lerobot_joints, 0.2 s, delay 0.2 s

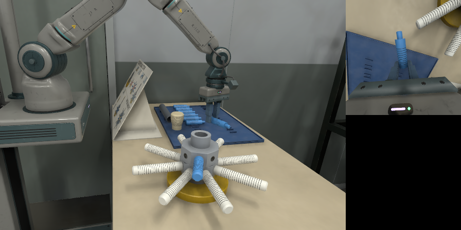R joints 15 46 7 88 -8 47 65, 627 -105 101, -1 -1 -100, -93 -36 1, 23. Torso joints 609. Base. Camera 277 -849 391, 24 91 -33, 97 -24 4
{"j1.pos": 14.9, "j2.pos": 45.7, "j3.pos": 7.1, "j4.pos": 88.2, "j5.pos": -8.2, "j6.pos": 46.9, "j7.pos": 64.7, "grip.pos": 21, "t1.pos": 609.0, "forward.pos": 0.0, "left.pos": 0.0, "turn_left.pos": 0.0}

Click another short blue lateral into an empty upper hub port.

{"j1.pos": 17.4, "j2.pos": 47.9, "j3.pos": 2.6, "j4.pos": 81.2, "j5.pos": -3.6, "j6.pos": 51.3, "j7.pos": 79.9, "grip.pos": 0, "t1.pos": 608.9, "forward.pos": 0.1, "left.pos": 0.0, "turn_left.pos": 0.0}
